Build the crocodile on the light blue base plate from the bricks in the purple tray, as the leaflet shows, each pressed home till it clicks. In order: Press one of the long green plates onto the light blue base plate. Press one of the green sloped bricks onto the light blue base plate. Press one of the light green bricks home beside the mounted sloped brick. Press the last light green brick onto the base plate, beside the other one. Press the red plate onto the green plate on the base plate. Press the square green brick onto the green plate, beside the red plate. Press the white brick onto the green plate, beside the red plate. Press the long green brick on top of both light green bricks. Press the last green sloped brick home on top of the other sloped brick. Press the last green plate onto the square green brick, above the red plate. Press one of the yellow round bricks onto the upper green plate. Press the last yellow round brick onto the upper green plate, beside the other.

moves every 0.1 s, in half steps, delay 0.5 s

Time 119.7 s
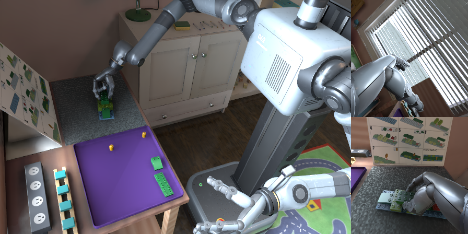C544 R442700481513587453401512495013t517527623i525567624m506545563r486543556e527607542 L533638325404497527527492596096t517513622i529394623m506393625r482393621e667654366

R503528503t505529489
R505530504
R505534504501500496500t503530489
hold
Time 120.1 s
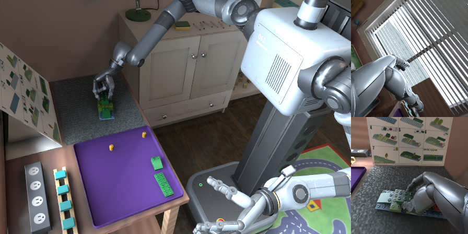C544 R442700481513587453401512495013t517527623i525567624m506545563r486543556e527607542 L533638325404497527527492596096t517513622i529394623m506393625r482393621e667654366

hold
hold
R503516503501500498500t502516496i499485496
R500502500500500500500t501500500i500499500
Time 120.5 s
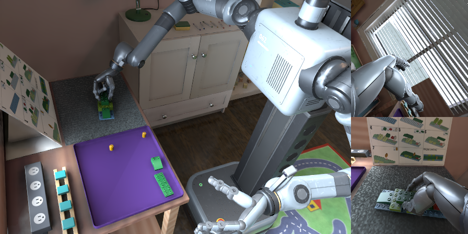C544 R442701482512587452401510495013t518527623i525567624m506545563r486543556e527609541 L534638325404497527528492596096t517513622i529394623m506393625r482393621e667654367

R501500498t500499500i500501500
R501500498t500499500i500502500
Rt500499500i500502500
Rt500498500i500502500
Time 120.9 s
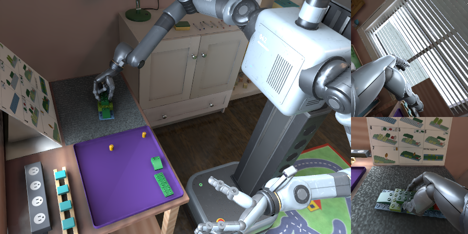C544 R442702481512587451401511495013t517527623i525567624m506545563r486543556e527609541 L534638325404497527527492596096t517513622i529394623m506393625r482393621e667654367

Rt500494500i500505500m500499504r500499504
Rm500500506r500497506
R500498500t500497500i500502500m500500506r500498507
R500484500m500500506r500499506
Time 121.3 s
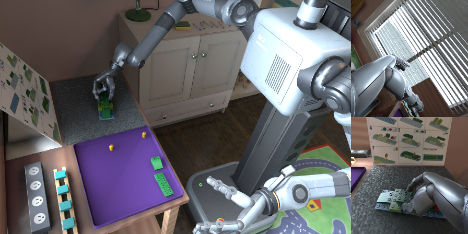C544 R442701481512587451401511495017t516524623i526570625m506545563r486543556e528609542 L533638325404497527527492596096t517513622i529394623m506393625r482393621e667654366

R503468497m500499505r500500505
R519466475500498500500m500499504
R540472450503496499500m500499503
R554478431504496501500
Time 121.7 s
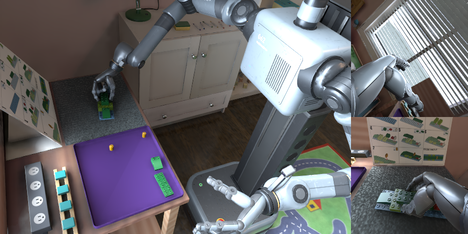C544 R442702481512587451401511495024t516519623i526574625m506545568r487541561e528609542 L533638325404497527527492596096t517513622i529394623m506393625r482393621e667654366

R559482423506496502500
R562488419506496502500
R562492419504496501500
R563496418504496501500e498526493
